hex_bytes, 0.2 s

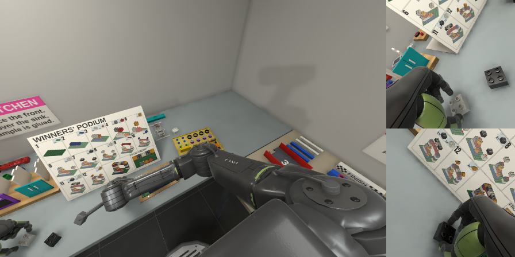R -305 637 233, 1 100 0, -65 1 76, 20, tips 15 22 124, 15 72 125, 6 43 74, -10 40 66, -21 39 59. L -596 625 87, 0 100 0, -7 0 -100, 23, tips 15 -21 124, 15 -73 125, 6 -44 74, -10 -40 66, -21 -39 59. Base. Camera 1440, 0 70 72, 100 0 0

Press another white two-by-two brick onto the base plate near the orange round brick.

7FE80281B800800800D208008237FE8057DC7FF7FA80480C8008008007FE7FC80C7FF7FB87D800800800CD580080080080080080080080980F800800800800800800800800800
